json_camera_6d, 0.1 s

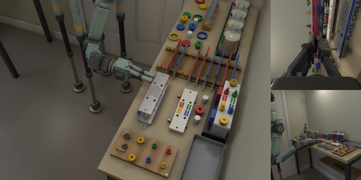R 57 -47 1066, 92 31 -25, 0 62 79, 4. Base. Camera 889, -1 -62 -78
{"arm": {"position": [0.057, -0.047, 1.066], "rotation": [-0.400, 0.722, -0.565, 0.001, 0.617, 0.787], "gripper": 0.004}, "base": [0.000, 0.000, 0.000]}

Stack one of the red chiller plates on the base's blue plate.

{"arm": {"position": [0.058, -0.034, 1.081], "rotation": [-0.400, 0.719, -0.568, -0.069, 0.595, 0.801], "gripper": 0.000}, "base": [0.000, 0.000, 0.000]}
